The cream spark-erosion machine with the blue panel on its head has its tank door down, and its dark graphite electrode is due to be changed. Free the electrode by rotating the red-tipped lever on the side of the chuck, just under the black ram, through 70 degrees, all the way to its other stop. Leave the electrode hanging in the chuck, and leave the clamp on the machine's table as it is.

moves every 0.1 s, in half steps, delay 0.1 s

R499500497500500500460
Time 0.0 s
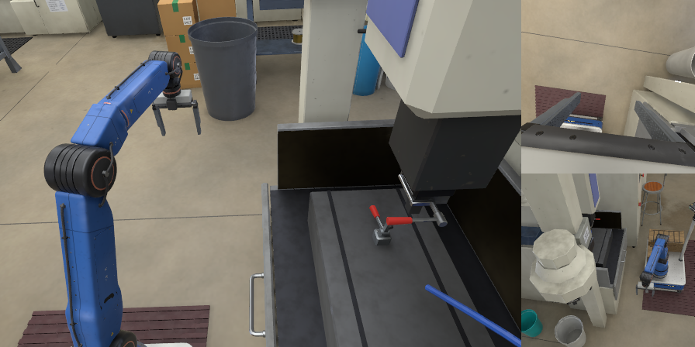C543 R416690518500600499600500502128

R504498489501500498460
R517494474500500494460
R533486451500500489500
R551480432500500485500
R560474418501500481460
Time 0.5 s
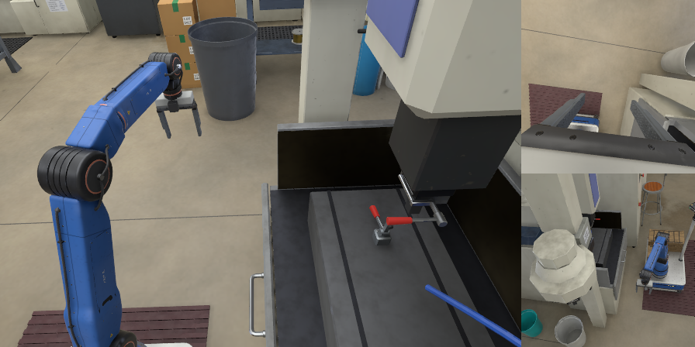C543 R422688511505600499600495502093

R564474414501500481460
R563474411499500480460
R565474412499500480460
R563474411500500478472
R565474412500500478500
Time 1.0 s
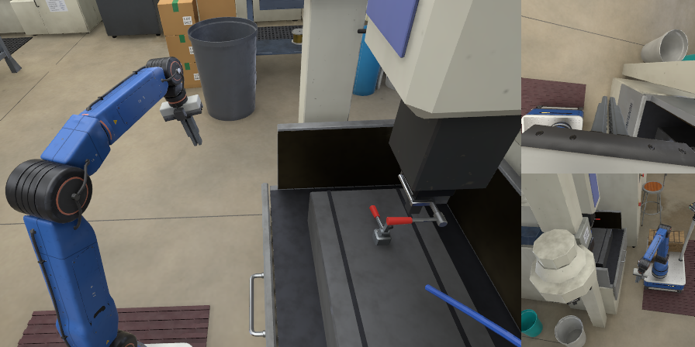C543 R439681488522598500598478502000

R565474412499500480500
R565474412499500480500
R563472411500500478500
R563472411500500478500
R565472412500500478500
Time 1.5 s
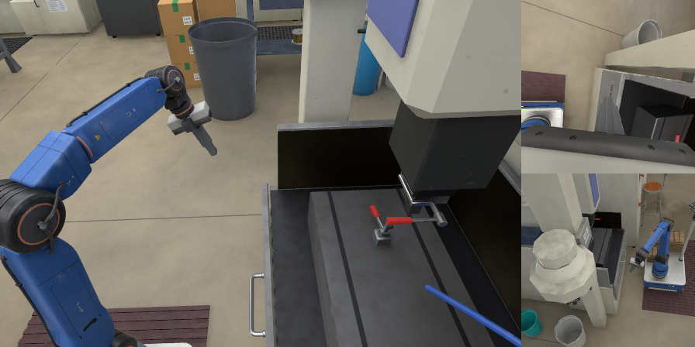C543 R457674465539592501592461502000

R565472412499500480500
R563472411499500480500
R563472411500502478500
R565472412500502478500
R565472412500500478500
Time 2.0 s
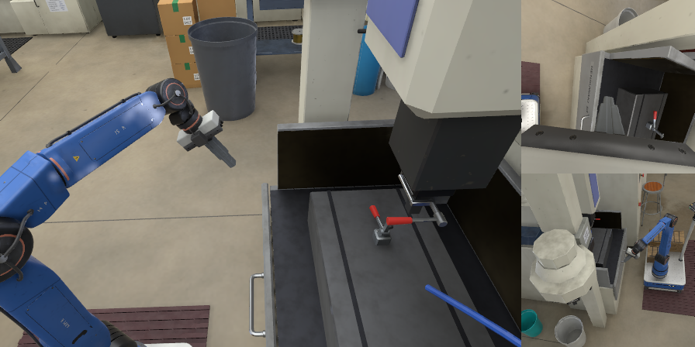C543 R475667442555583501583445502000

R565472412500500478500
R563470411500500478500
R565470412499500480500
R563470411499500480500
R565470412500502478500
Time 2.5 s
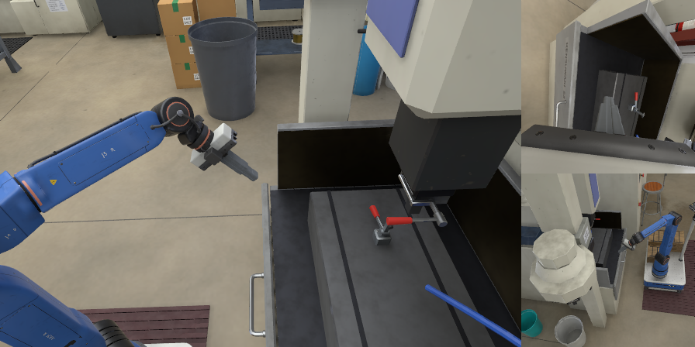C543 R492660419569573502573431502000

R563470411502502479500
R563470411500500478500
R564470409500500478500
R563470411500502478500
R565470412500502478500
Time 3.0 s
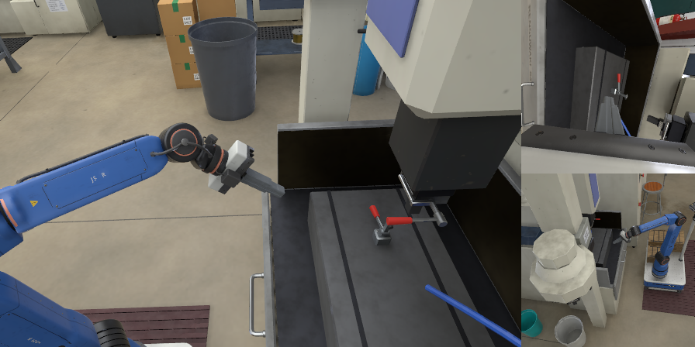C543 R510652396580559503559420502000

R563468411500500478500
R564468409500500478500
R564468409500502478500
R563470411500502478500
R563470411500500478500
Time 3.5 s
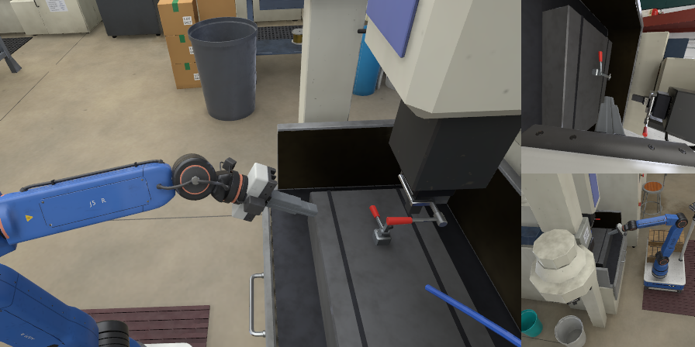C543 R527644373590544503544410502000

R563468411502500479500
R559472416501502481500
R551476426500502483500
R539478440500502485500
R526484456500502489500
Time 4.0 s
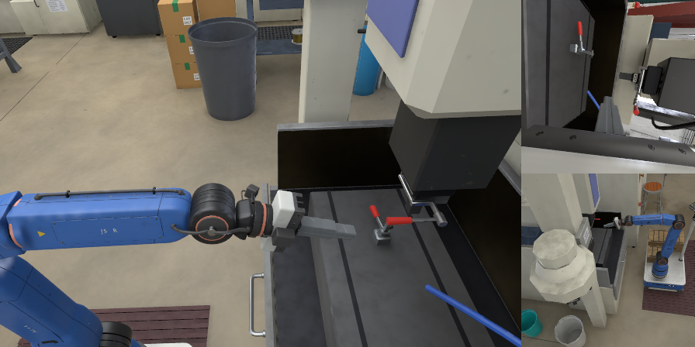C543 R542637352596529503529404501000

R512492475
hold
R498500495
hold
hold
R512498496
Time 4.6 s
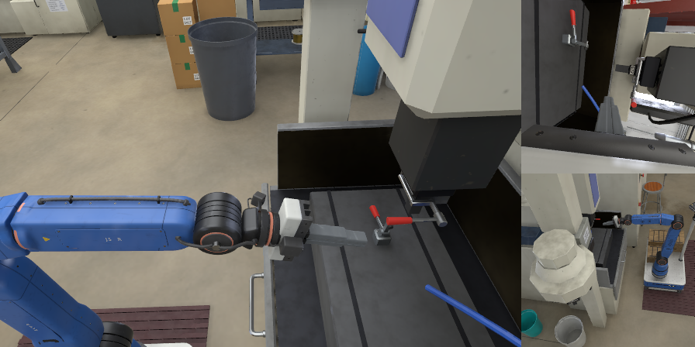C543 R545635348597526503526403501000

R533492494
R545486490
R542480491500502500500
R532474491
R522472494
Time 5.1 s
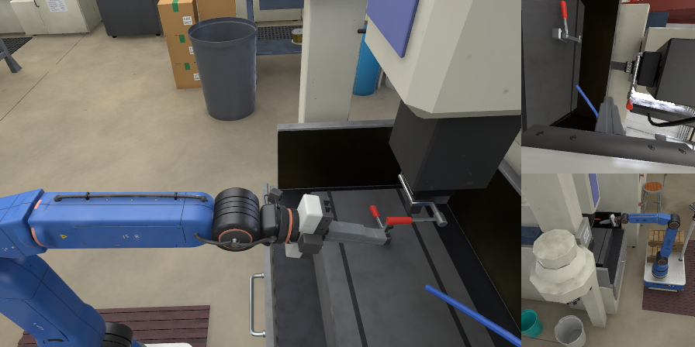C543 R554632347596527502527404501000

R511470494
R504470495
R499470497
R496470499
R498464499
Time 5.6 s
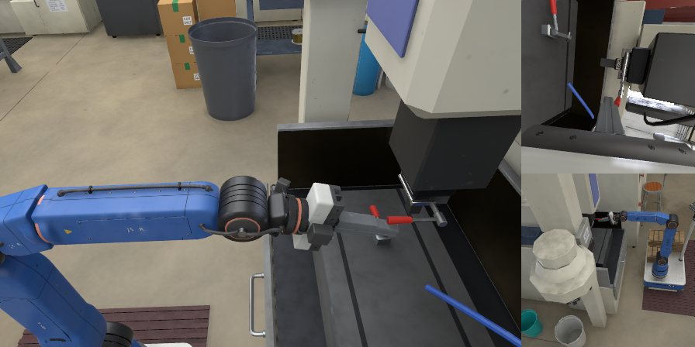C543 R557624346596527502527404501000

R501460498
R503458499501500498500
R507458498
R512460498
R515462500
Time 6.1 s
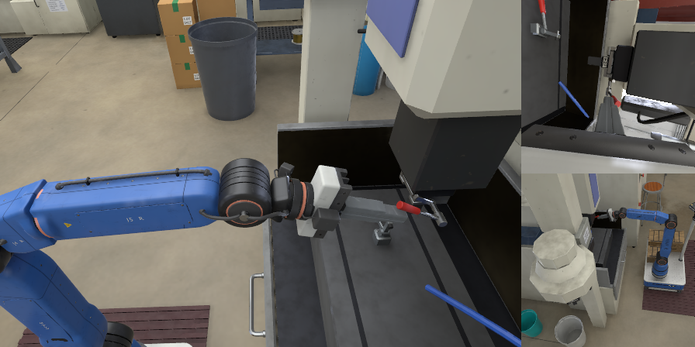C543 R559614346596527502527404500000

R520464499
R522466498
R524472499
R522478498
R520482499
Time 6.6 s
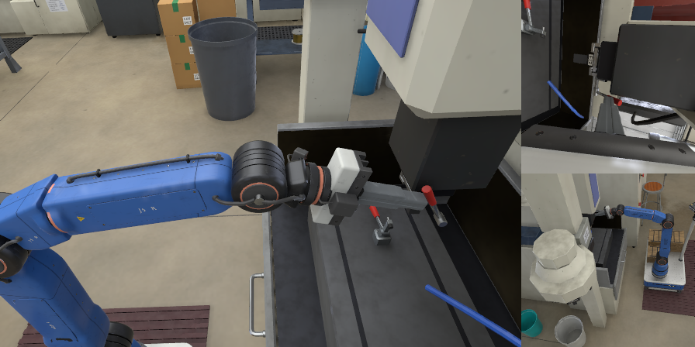C543 R565606346596527502527404500000

R518486498
R512494498
R505496498
hold
hold
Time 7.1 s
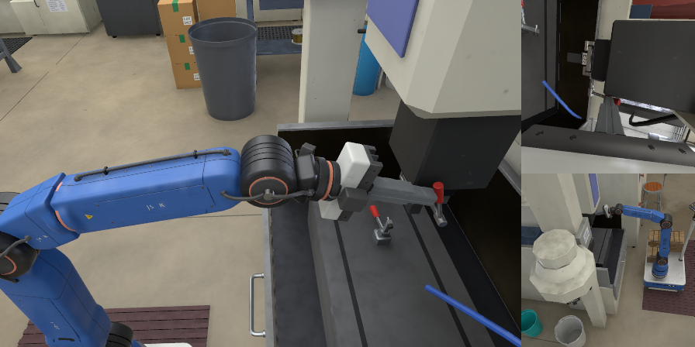C543 R568604346596527502527404500000

R493500497
R478504496501500498540
R458510492501500498540
R444514491501500498540
R437516490501500498540
R435518491500500500540
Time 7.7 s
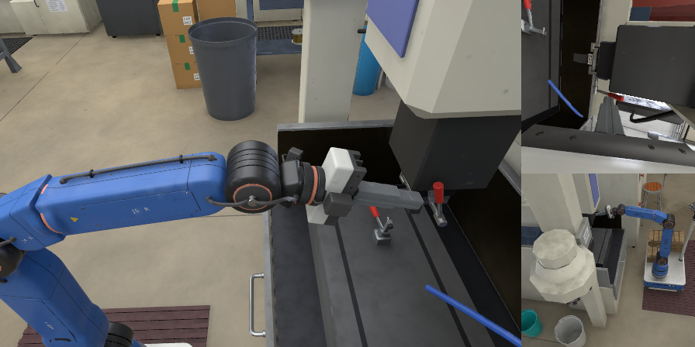C543 R561606345597526502526403500000

R436516492499500502540
R441514492499500502540
R456512491500500500540
R471510493500500500540
R484506496499500502523
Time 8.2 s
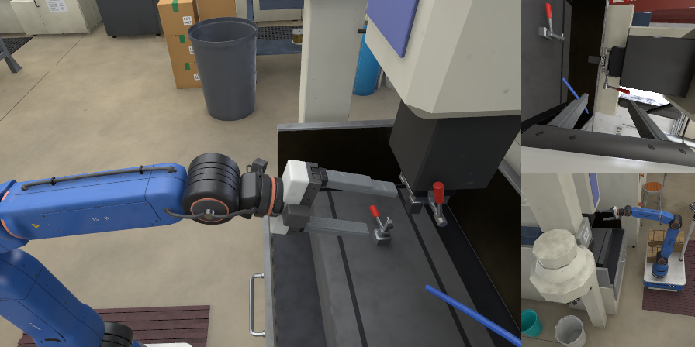C543 R546610344597525502525403501104

R493502497
hold
hold
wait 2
R498500495
R496500494
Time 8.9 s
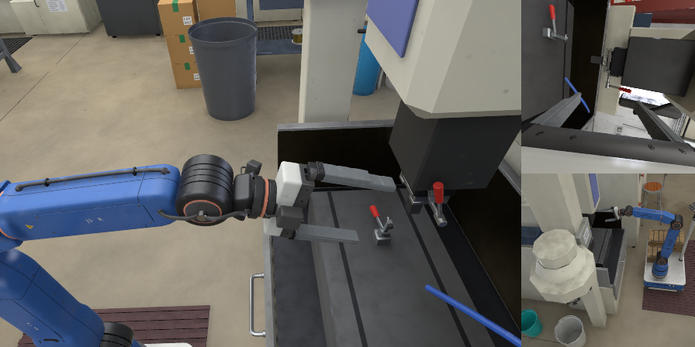C543 R544610343597526502526403501127

hold
hold
hold
hold
hold
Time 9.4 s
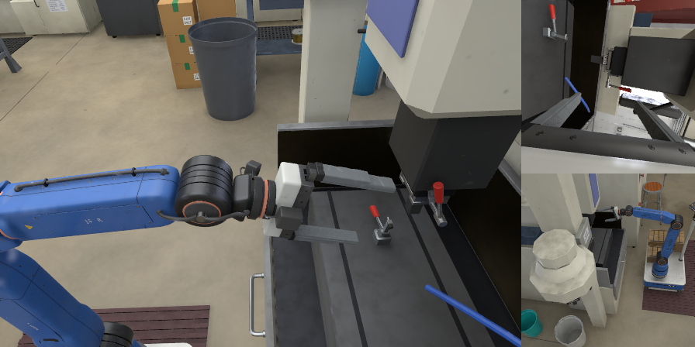C543 R543610343597526502526403501127

hold
hold
hold
hold
hold
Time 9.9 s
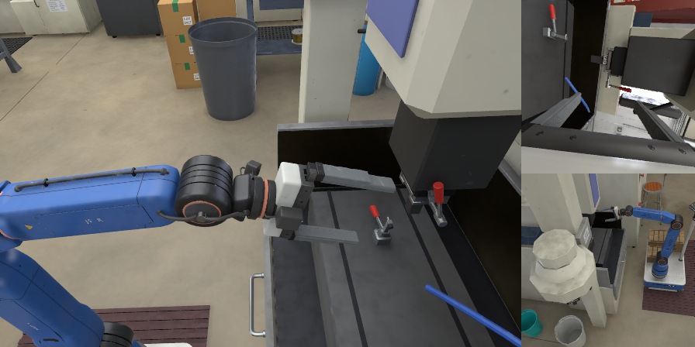C543 R543610343597526502526403501127

done
